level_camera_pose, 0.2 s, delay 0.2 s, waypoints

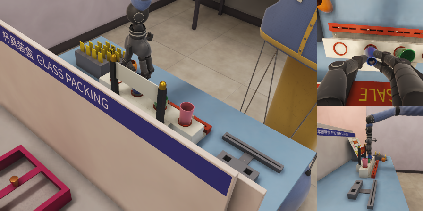R -39 785 1076, 1 100 0, 76 -1 -65, 13, tips 0 -18 176, 15 17 178, -15 18 178. Base. Camera 942, 4 65 76, 100 -6 0
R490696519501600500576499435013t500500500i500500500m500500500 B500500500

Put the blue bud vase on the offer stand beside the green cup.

R490699519501600500575499434000t500507497i500495498m500494498 B500501500
